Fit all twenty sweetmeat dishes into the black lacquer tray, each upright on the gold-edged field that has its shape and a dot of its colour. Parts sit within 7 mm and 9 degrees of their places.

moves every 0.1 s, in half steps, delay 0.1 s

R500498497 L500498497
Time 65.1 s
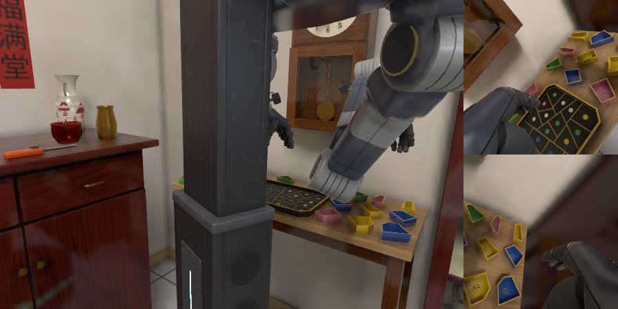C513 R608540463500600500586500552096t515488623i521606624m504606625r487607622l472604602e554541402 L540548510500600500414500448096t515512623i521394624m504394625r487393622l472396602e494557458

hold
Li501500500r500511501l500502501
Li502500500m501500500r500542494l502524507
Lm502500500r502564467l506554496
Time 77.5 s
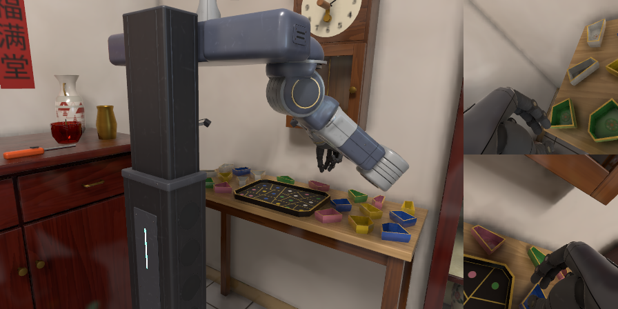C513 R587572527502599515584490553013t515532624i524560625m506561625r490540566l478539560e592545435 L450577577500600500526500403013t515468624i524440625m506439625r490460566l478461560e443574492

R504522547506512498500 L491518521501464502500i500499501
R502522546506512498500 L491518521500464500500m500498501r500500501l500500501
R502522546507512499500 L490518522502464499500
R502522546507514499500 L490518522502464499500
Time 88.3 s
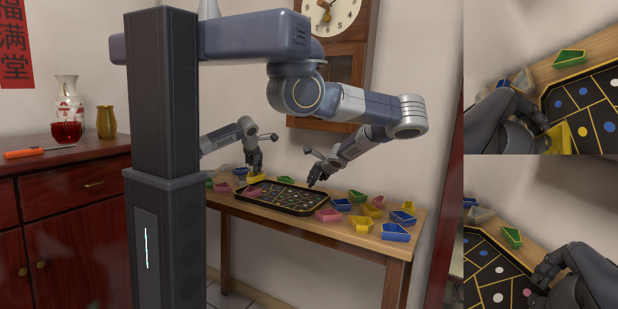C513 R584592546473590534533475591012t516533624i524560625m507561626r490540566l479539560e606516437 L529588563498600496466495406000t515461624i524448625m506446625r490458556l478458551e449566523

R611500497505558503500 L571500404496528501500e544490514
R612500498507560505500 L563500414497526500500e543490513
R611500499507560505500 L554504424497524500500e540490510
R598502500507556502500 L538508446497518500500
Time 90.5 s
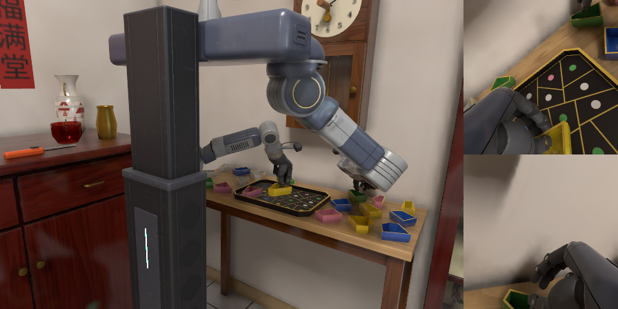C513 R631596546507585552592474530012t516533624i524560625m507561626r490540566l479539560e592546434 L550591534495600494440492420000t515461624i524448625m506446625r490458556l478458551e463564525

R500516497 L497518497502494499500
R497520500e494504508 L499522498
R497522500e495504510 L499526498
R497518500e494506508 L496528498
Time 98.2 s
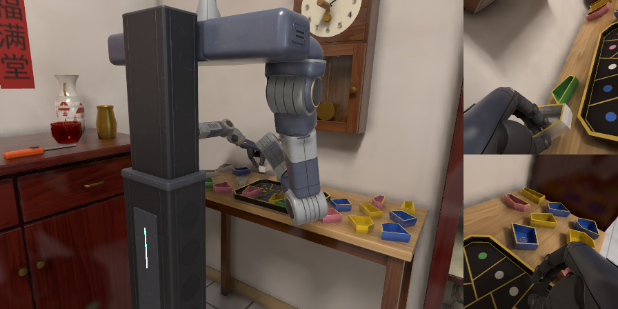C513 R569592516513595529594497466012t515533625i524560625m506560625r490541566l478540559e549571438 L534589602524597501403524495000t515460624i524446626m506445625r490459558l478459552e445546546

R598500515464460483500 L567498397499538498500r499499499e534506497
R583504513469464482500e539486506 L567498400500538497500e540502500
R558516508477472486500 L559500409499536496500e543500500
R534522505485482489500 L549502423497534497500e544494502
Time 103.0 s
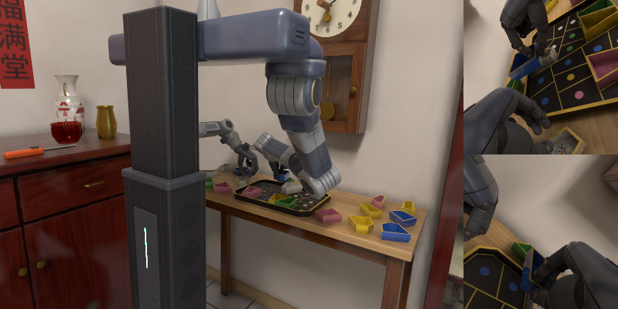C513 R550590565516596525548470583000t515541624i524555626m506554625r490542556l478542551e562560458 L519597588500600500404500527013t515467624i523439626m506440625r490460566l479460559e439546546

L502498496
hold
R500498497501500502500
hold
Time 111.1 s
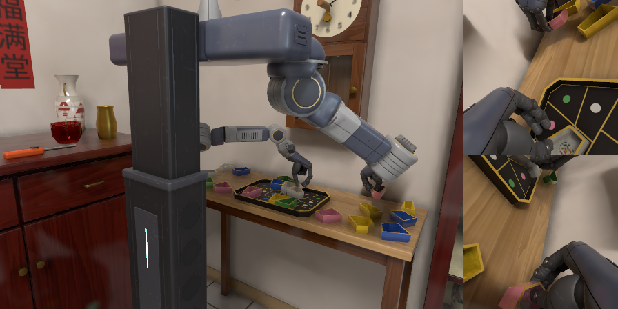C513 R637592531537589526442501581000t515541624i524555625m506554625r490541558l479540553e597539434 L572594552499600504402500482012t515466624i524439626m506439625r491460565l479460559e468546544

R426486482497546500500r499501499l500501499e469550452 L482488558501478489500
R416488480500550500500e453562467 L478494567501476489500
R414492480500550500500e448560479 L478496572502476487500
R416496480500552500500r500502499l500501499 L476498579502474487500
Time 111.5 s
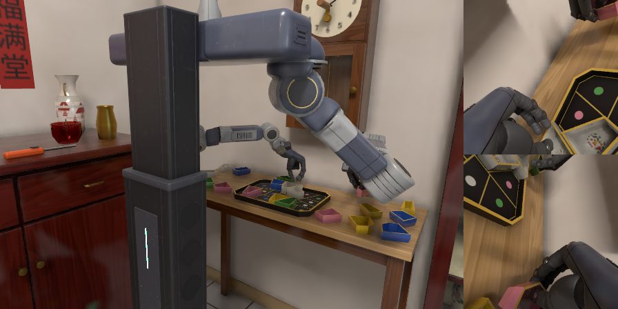C513 R622590527544589511472502596000t515541624i524555625m506554625r490542557l478541552e590549423 L568592566507600505406508466012t515466624i524439626m506439625r491460566l479460559e463548544

R419500480499554498500 L474500583504472489500
R435504483499548498500 L476502582505472488500
R455510488500534500500 L478504575505472488500
R475510493498520501500 L483510557506478489500
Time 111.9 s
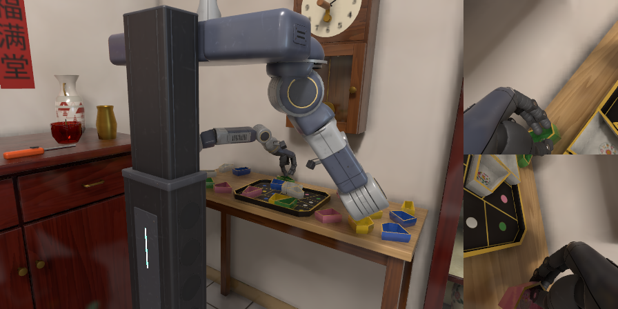C513 R606591522545589495508502600000t515541624i524555625m506554625r490543556l478542551e578560423 L564592584514598510417517447012t515466624i524439626m506439625r491460566l479460559e459550543

R490506495 L489520536505484493500
R499500498499502498500 L493520517503490497500
L498508504
hold
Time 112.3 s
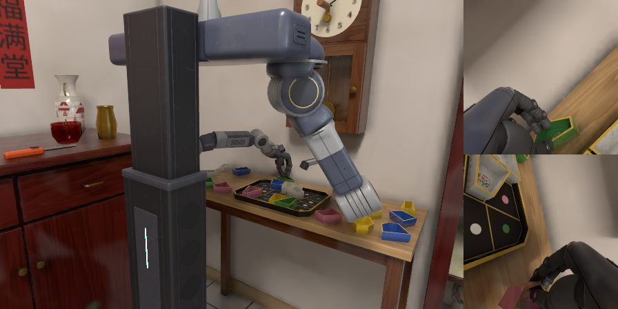C513 R604592522545589491515502599000t515541624i524555625m506554625r490543556l478542551e575562425 L562596591517598514424522439012t515466624i524439626m506439625r491460566l479460559e459552541

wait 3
R499500498
hold
R499500498
hold
hold
R500510494501494502500 L500502497
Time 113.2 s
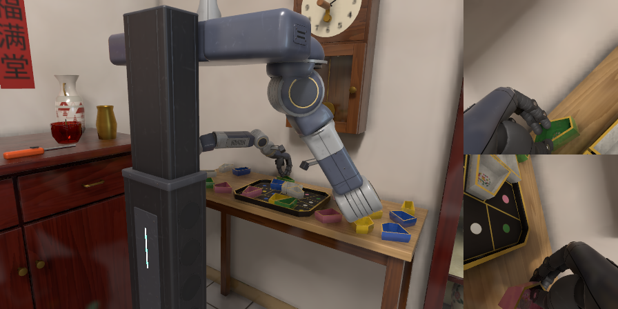C513 R604592522545589491515503599000t515541624i524555625m506554625r490543556l478542551e575562425 L562596591517597514424522439012t515466624i524439626m506439625r491460566l479460559e459552541

R501522492504488502500 L499508498
R499524493504490502500 L497514497
R497522497 L497516497
R499524498 L499518498
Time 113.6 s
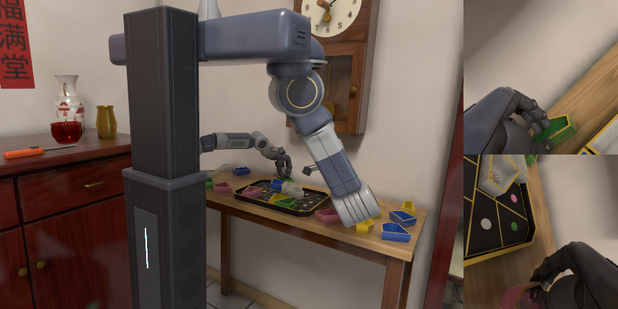C513 R604597521544590496509501600000t515541624i524555625m506554625r490543556l478542551e573564421 L562598591517597514424522439012t515466624i524439626m506439625r491460566l479460559e459553540

R499528498 L499518498
R499526498e500500500 L499514498e501498502
R497522500t500511497i499494498m499494498 L499510498t500496500i500505500m500504500e501496504
Rt500504499i500498499m500498499 Lt500495500i500506500m500505500
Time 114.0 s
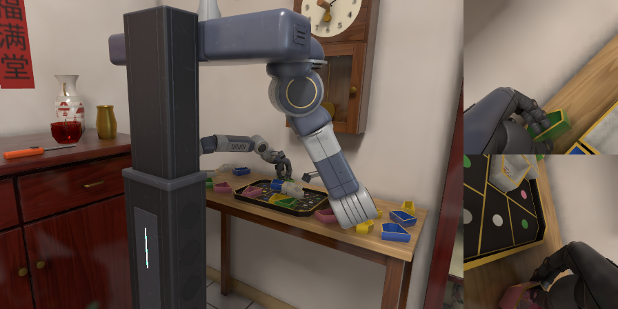C513 R604603521544590496508501600000t515541624i524555625m506554625r490543556l478542551e571565421 L562602591517597514424522439012t515466624i524439626m506439625r491460566l479460559e459553540

R499502498t500499500i500501500m500501500 Lt500495500m500505500
Rt500498500i500503500m500502500 Lt500495500i499506500m500505500
Rt500497500i500504500m500503500 Lt500495500i500506500m500505500
Rt500496500i500504500m500504500 Lt500498499i499502499m500501499
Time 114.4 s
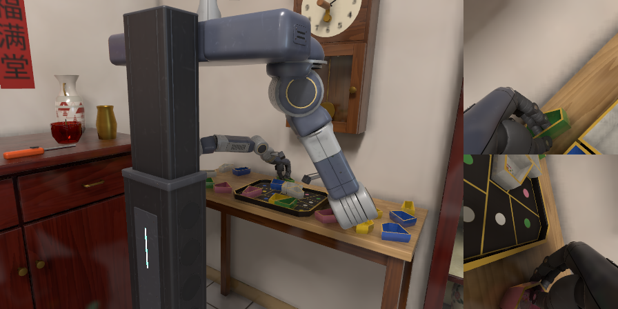C513 R604604521544590496508501600003t515538625i524557625m506556626r490543556l478542551e571565421 L562603591517597514424522439001t515462625i524445626m506445626r491460566l479460559e459553540

Rt500495500m500504500r500498504l500499504 Lt500493497i499503498m500502498r500500499
Rr500499503l500499503 Lt501487495i498505497m499504497r500500497l500500497
Rr500498507l501498506 Lt502484494i498506497m499506497
Rr500499504l500500503 Lt502486495m499507497r500500497l501500497
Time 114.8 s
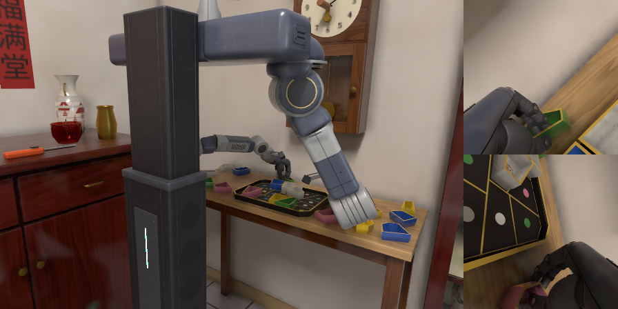C513 R604604521544590496508501600012t515533625i524560626m506560626r490542559l478541554e571565421 L562603591517597514424522439000t515460624i524446626m506445625r491460564l479460558e459553540

R497496497r500500504l500500503 L499496498i499507497r499500497l501499498
R499484498r500500502l500500502 L499486498l501499498
R499472498r500500502 L499472498r500500497l500500498
R499460498r500500502 L497458500r500500497l500500498
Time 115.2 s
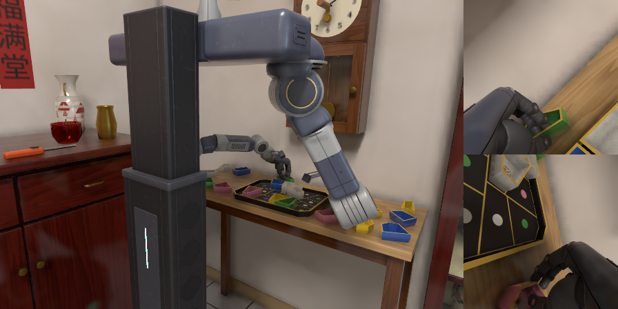C513 R604601521544590496508501600012t515533625i524560626m506561626r490541564l478540558e572565421 L562601591517597514424522439000t515460624i524446625m506445625r490460561l479459555e459553540

R499454498500498500500r500500502l501500501 L497450497
R497464497500490506500r500499501 L494454484500512500500r500499497l500499498
R493478495501480513500r500499501 L489464469500526500500
R493486492500466521500l500499501 L483476453500540500500
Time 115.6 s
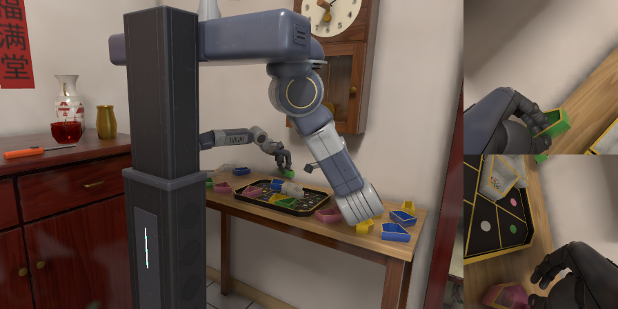C513 R604594521541591498503501600012t515533625i524560626m506561626r490541566l479540559e575563421 L561591589518597513420522444000t515460624i524446625m506445625r490459558l479459553e457552542

R491490492497456527500 L478484435500552500500r500499499l500499499e454486514
R489494494495452531500 L475490419500560500500
R488498495492450533500 L471496409500562500500
R489502496488450532500 L470500404498564501500r499499499
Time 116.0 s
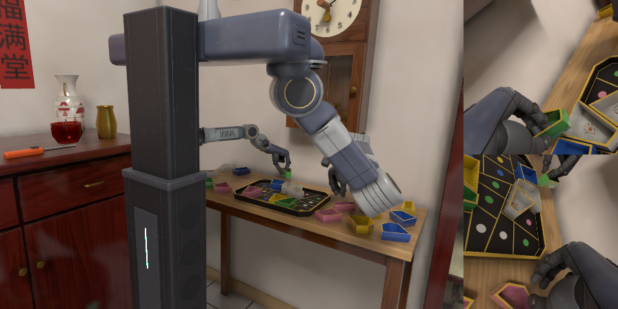C513 R601592520521598506470501595012t515533625i524560626m506561626r490540566l478539560e583556419 L557588574522597505405522480000t515460624i524446625m506445625r490458557l478458551e447550544

R487504498487452527500 L471500406498564501500
R489514499491464521500 L473502414498562501500
R494522500495478512500 L477504425498556501500
R496516498497488505500 L483508446497544500500e508496503
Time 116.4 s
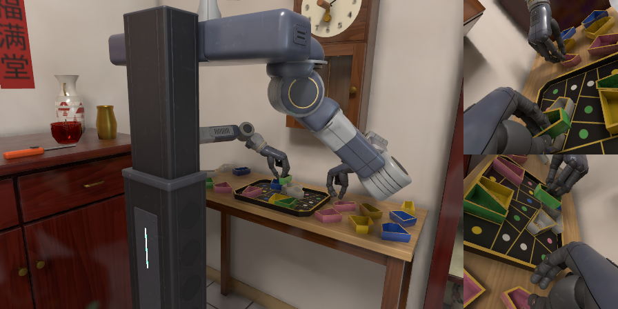C513 R598595520502600501442500581012t515533625i524560626m506561626r490540566l478539560e591549426 L551589554521598495406521525000t515460624i524446625m506445625r490458556l478458551e442550543

L490512467499530498500e510496505
L494510484500514500500
hold
L499500498498500501500
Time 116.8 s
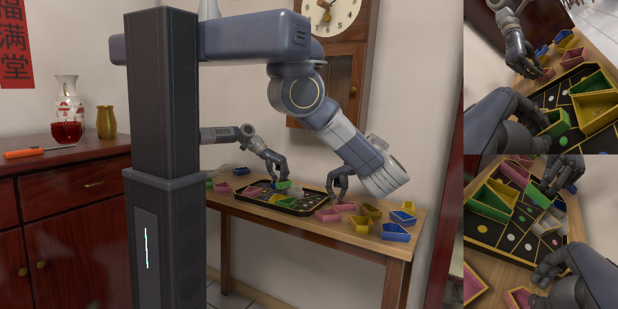C513 R598596520500600500439500579012t515533625i524560626m506561626r490540566l478539560e591548429 L549591548520598491412522542000t515460624i524446625m506445625r490458556l478458551e443550543

hold
R499500498 L499500498
R500504497498502501500 L495506497503496500500
R499508496 L492514497504492499500
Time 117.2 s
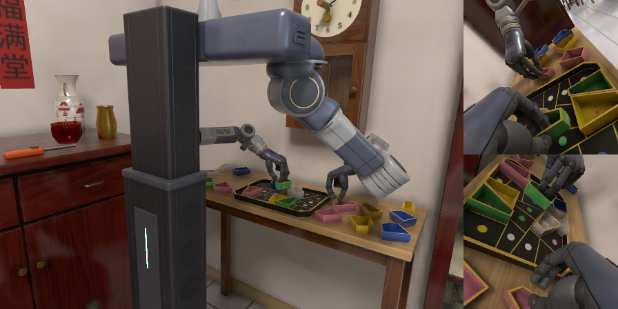C513 R598597520500600500439500579012t515533625i524560626m506561626r490540566l478539560e591548429 L549591548519598491412521542000t515460624i524446625m506445625r490458556l478458551e444550543

R497510497 L495516497
R499512498 L499518498
R499514498 L500524497
R499516498 L499528498
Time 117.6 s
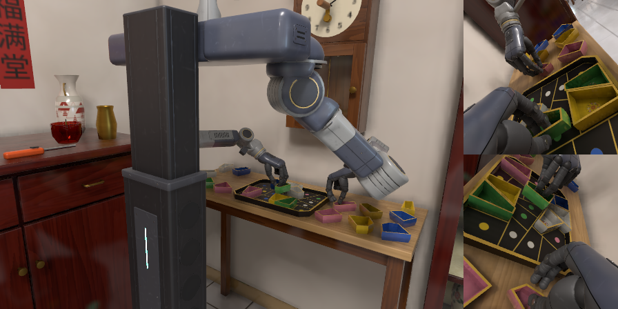C513 R598599519500600500440500580012t515533625i524560626m506561626r490540566l478539560e590549429 L548596548520598493411521539000t515460624i524446625m506445625r490458556l478458551e442552541

R499512498 L500526500
R499506498t500506500i500495500m500495500 L502522499t501490496i498505498m500505497
R499502498m500494500 L500512497t500497499i499502499m500502499
Rt500507500i500494500m500494500 Lt500501500i500499500m500499500
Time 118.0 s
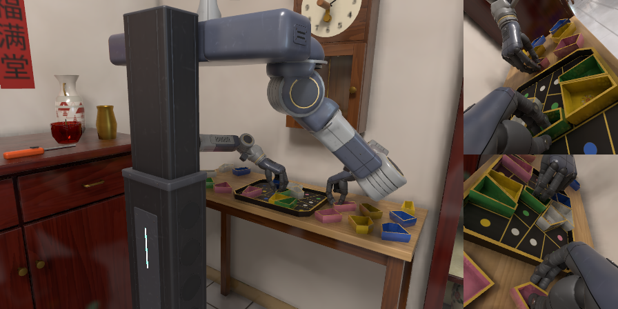C513 R598602519500600500440500580008t515535625i524558626m506558626r490540566l478539560e590550429 L548601548520598493411521539000t515460624i524446625m506446625r490458556l478458551e443554539

Rt500506500i499494500m500494500 Lt500502500i501498500m500498500
Rt500504498i499498499m500498498 Lt500503500i501497500m500496500
Rt501509496i499496498m500496497r500500498l501501498 Lt500504500i500496500m500495500
Rt502515494i498494497m499494496r500500497 Lt500504500i500495500r500500503l501502503
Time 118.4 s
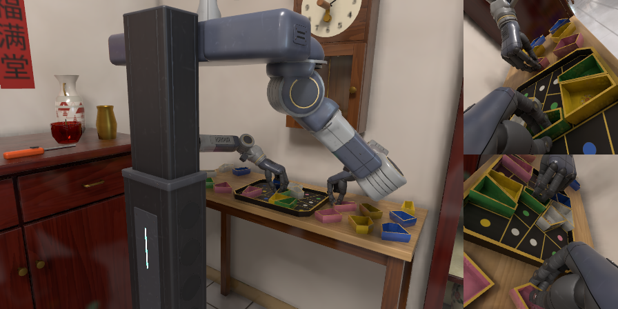C513 R598602519500600500440500580001t515539625i524554626m507554626r490540566l478539560e590550429 L548601548520598493411521539005t515463624i525444625m506443625r490458556l478458551e443554539

Rt502515494l501501497 Li499497500r500501504l500501503
R499496498r500500497 L499496498i499498500r500500505l501502505
R499486498i499493497r500500497l500500498 L499488498r500500504l500501502
R499472498m500493497l500500498 L497478500r500500504l500500502
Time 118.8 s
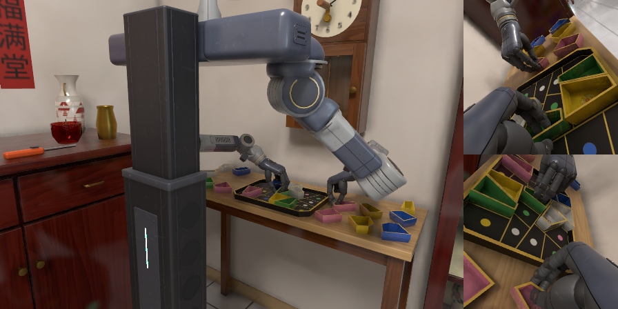C513 R598602519500600500440500580000t515540624i523554626m506554625r490540562l479540556e590550429 L548601548520598493411521539012t515466624i524440625m506439625r490458561l478460555e443554539

R499460498r500500497l500500498e514484498 L497470500r500500502l500500502
R497452500e516480500 L497466500500498500500r500500502
R489456502500496500500i498494498r500501497l500501498e512484505 L488470505501488502500r500500502
R477464504501492502500 L477478510501474502500l500500501e466498495
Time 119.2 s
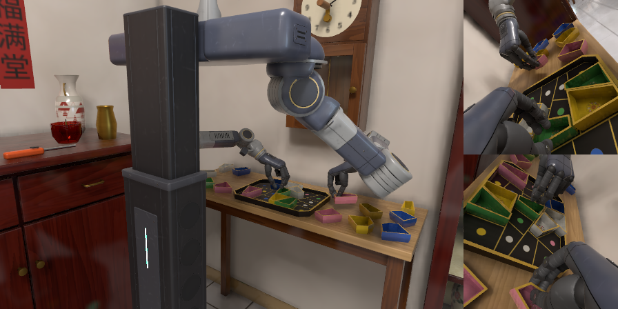C513 R598593519500600500440500580000t515540624i524554625m507554625r490540560l479540554e592547428 L548595548520598494410521538012t515466624i524440625m506439625r490458564l478460557e442553540

R463474509500486500500 L461486516500458503500r500501501l500500501
R451482514499482498500r500501498l500501498 L446492523500446503500r500501501
R439490518500480500500 L436496529500440503500l501500501
R432496519500478500500 L428498533498436504500
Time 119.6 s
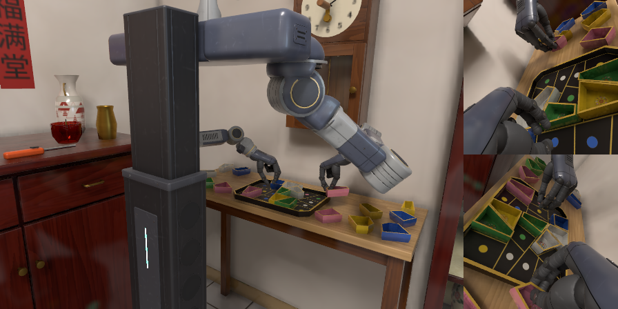C513 R589588522500600500431500572000t515540624i523554625m507554625r490541557l478541552e593545431 L538592553519598501402519505012t515466624i524440625m506439625r490459566l478460558e431555535

R429500519500478500500t501513495r499501499 L427498534500434506500
R432500519500478500500e498494534 L428498536500434506500l500501501
R432498519500478500500 L426498537497434505500
R432498519500480500500 L425500536497434505500
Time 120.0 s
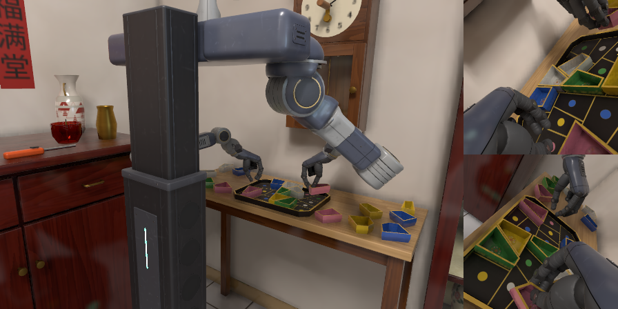C513 R574588527500600499420501559000t515540624i523554625m507554625r490542556l478542551e592545438 L522592561514599508411516457012t515466624i524440625m506439625r490459566l478461559e424564516

R430498521500480500500 L425502536497434505500
R432498519500478500500 L425502536495434504500
R432498519502478499500 L424502537495434504500
R431498518502478499500e488488545 L425502536495434504500e539514466
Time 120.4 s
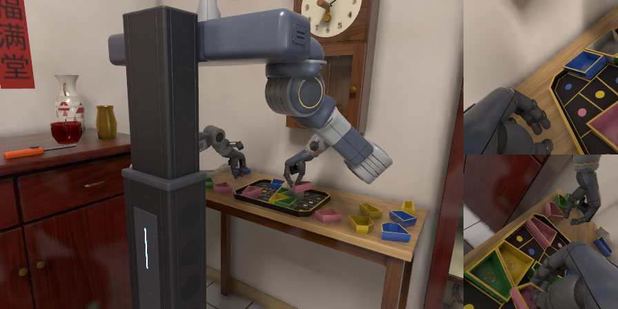C513 R559588532501600499411501545000t515540624i523554625m507554625r490542556l478542551e589545446 L506592570507599511444513418012t515466624i524440625m506439625r490459566l478461560e429570499

R432498519500478500500 L425502536495434504500
R432498519500480500500 L425504536495436504500
R431500518500480500500 L424506534494436502500
R432498519502478499500 L424504534493434501500
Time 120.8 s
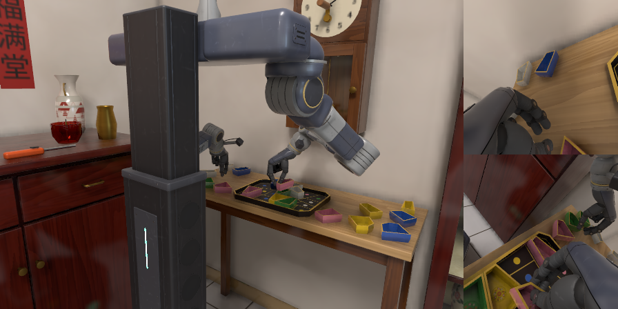C513 R544588536501600499405502530000t515540624i523554625m507554625r490542556l478542551e586542457 L489592579501600509490509401012t515466624i524440625m506439625r490459566l478461560e437573493

R430498521502478499500 L424500537494434500500
R429498519500480500500 L425498539497434500500e480482568
R431498518500480500500 L426500537497434500500
R434498518502478499500e462478551 L426498537496434498500
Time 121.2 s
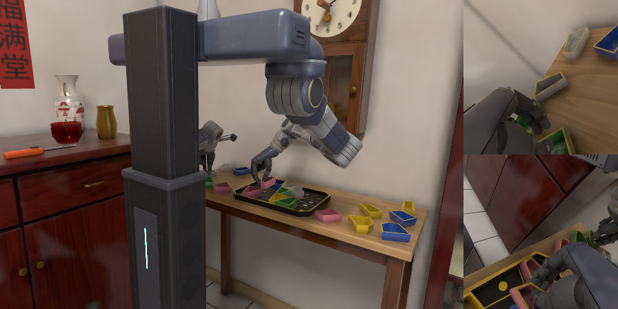C513 R528588541502600499401502514000t515540624i523554625m507554625r490542556l478542551e579540468 L472592588498600505539506408012t515466624i524440625m506439625r490459566l478461560e435571504

R434498518502478499500 L428498536496436498500
R434498518500478500500 L428498536497436497500
R439500516501480502500 L433502532497438497500
R450500512503482500500 L444506527497442497500
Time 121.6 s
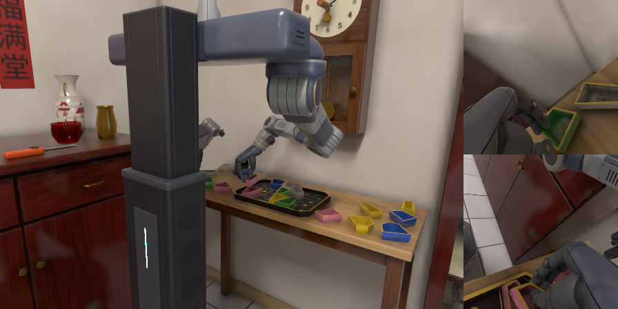C513 R513588546503600500400503497000t515540624i523554625m507554625r490542556l478542551e569536479 L456592596499600501579502438012t515466624i524440625m506439625r490459566l478461560e434567517

R464504507502486499500 L460516518499456498500
R479508503500490500500 L477522510500472500500e501490520
R492506499 L489514502500486500500
hold
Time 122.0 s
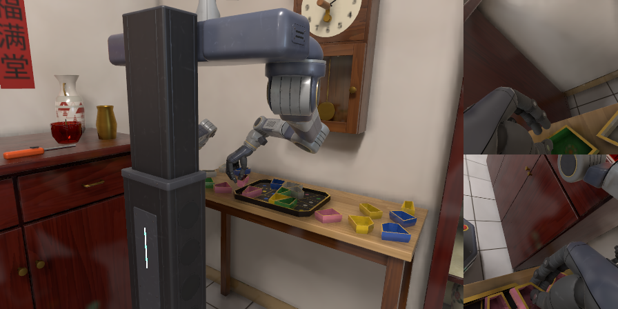C513 R506590548503600500401503487000t515540624i523554625m507554625r490542556l478542551e560534485 L449596600500600500593500464012t515466624i524440625m506439625r490459566l478461560e435563524

R500498497
hold
R500500497 L500500497
R499508496502500499500 L500506497
R499518496503500497500 L500510497502502499500
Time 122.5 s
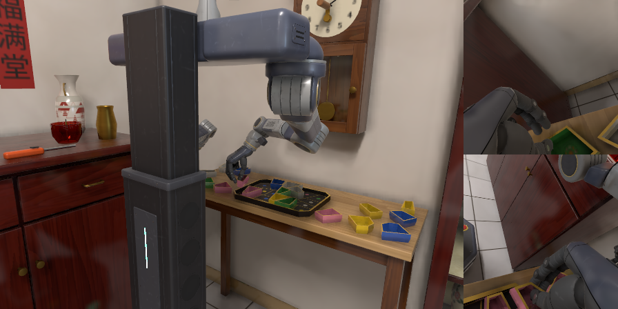C513 R506590548502600500401502487000t515540624i523554625m507554625r490542556l478542551e560534485 L448596600500600500594500465012t515466624i524440625m506439625r490459566l478461560e435563524

R499520496 L500512497
R499520496 L499512496
R500524497 L500516497
R500526497 L500516497
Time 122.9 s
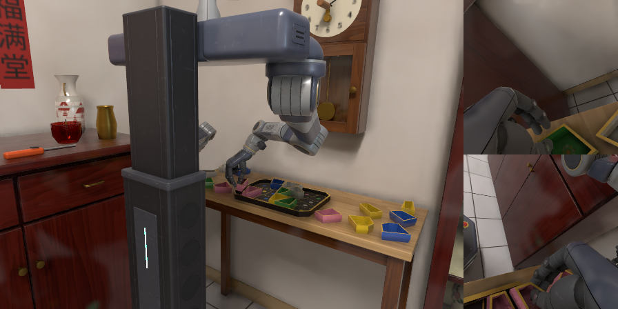C513 R506594548504600501401504487000t515540624i523554625m507554625r490542556l478542551e559535484 L448599600500600500593500464012t515466624i524440625m506439625r490459566l478461560e435564523

R499524496 L500512497
R500522494t501510497i499495498m499495498r500501500 L500508497t500497500i500504500m500504500
Rt500503499i500498499m500498499 Lt500496500m500505500
R502508496t500499500i500502500m500501500r500499500 Lt500496500i500505500m500505500
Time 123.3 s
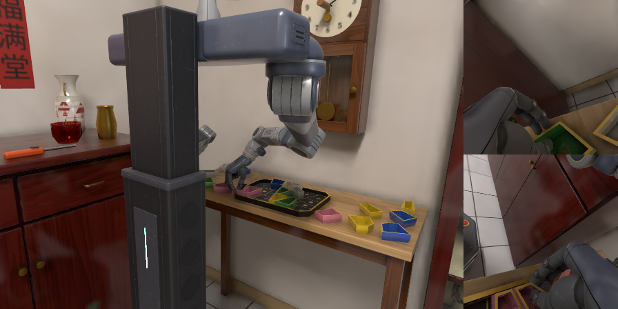C513 R506600548503600501401503487000t515540624i523553625m506554625r490542556l478542551e557537484 L448603600501600500593500464011t515466624i524440625m506440625r490459566l478461560e435565522

R503508497499500498500t500499500i500503501m500503500r500499500 Lt500496500i500505500m500505500
R503506497t500498499i500505500m500504500 Lt500496500i500505500m500505500
Rt500497500i500506501m500506501 Lt500496500i500505500m500505500
Rt501496500i501508501r500500503l501498502 Lt501497499i499501499m500501499
